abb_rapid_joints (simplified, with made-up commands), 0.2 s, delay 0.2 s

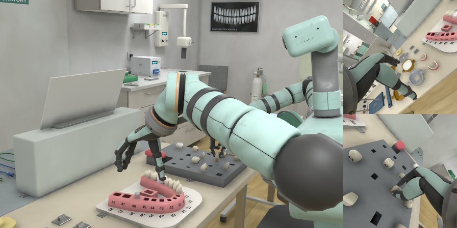R joints 78 96 -86 121 69 -51 78, 486 -352 63, 0 1 -100, 100 -2 0, 4, tips 13 28 104, 13 51 105, 6 37 59. L joints 99 131 -68 137 124 -78 57, 348 370 267, 0 0 -100, -100 0 0, 81, tips 13 10 103, 18 -89 104, 3 -90 105. Torso joints 219. Base. Camera -63 947 556, 50 -84 -23, -86 -52 2
T_ROB_R: MoveAbsJ [78.3,96.5,-85.6,121.3,69.0,-51.1,77.7], v10, fine, tool0;
T_ROB_R: g_MoveTo 3.5;
T_ROB_R: Set_thumb [12.7,27.6,103.9];
T_ROB_R: Set_index [13.0,50.9,104.8];
T_ROB_R: Set_middle [5.6,36.5,58.7];
T_ROB_L: MoveAbsJ [99.4,130.9,-67.9,137.3,123.7,-77.6,56.5], v10, fine, tool0;
T_ROB_L: g_MoveTo 80.6;
T_ROB_L: Set_thumb [12.7,10.3,103.3];
T_ROB_L: Set_index [17.8,-89.0,104.3];
T_ROB_L: Set_middle [3.4,-89.5,105.2];
Set_torso [218.6];
Set_base [0.0,0.0,0.0];

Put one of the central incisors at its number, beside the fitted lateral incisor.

T_ROB_R: MoveAbsJ [86.6,95.7,-80.7,126.5,81.6,-64.6,81.4], v300, fine, tool0;
T_ROB_R: g_MoveTo 0.0;
T_ROB_R: Set_thumb [13.7,40.1,99.6];
T_ROB_R: Set_index [15.0,37.5,100.0];
T_ROB_R: Set_middle [5.6,36.5,55.9];
T_ROB_L: MoveAbsJ [99.4,130.7,-68.0,137.2,123.6,-77.5,56.5], v10, fine, tool0;
